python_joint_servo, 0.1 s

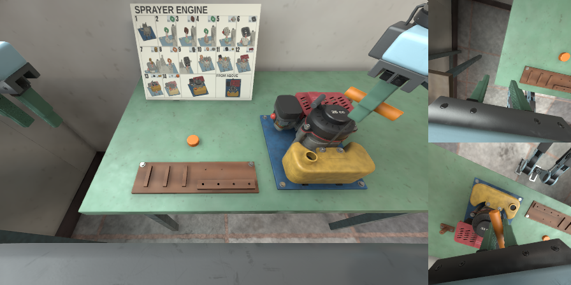R joints 140 55 -77 118 113 -108 -147, 412 -251 211, 0 0 -100, -58 81 0, 15. L joints 146 66 -89 119 -70 105 -125, 414 320 187, 0 0 -100, 0 -100 0, 44. Torso joints 327. Base. Head 0 54. Camera 212 0 397, 58 0 -81, 0 -100 0
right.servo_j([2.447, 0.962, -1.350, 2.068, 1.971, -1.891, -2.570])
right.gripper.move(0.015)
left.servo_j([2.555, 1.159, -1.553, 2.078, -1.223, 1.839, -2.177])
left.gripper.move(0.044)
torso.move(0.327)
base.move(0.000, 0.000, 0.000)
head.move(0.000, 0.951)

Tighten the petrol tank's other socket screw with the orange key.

right.servo_j([2.442, 0.962, -1.352, 2.068, 1.965, -1.888, -2.572])
right.gripper.move(0.000)
